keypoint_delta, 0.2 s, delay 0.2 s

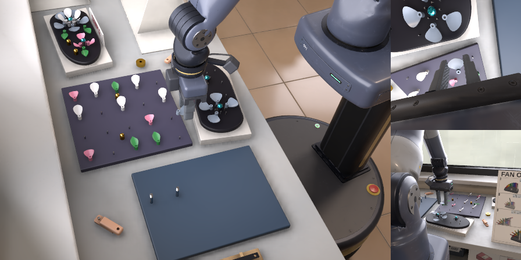R 31 741 670, 0 100 1, 28 0 -96, 28. Base. Camera 815, 5 77 63, 100 -7 0

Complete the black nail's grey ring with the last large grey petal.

R586499508526500471479500528 B500500500
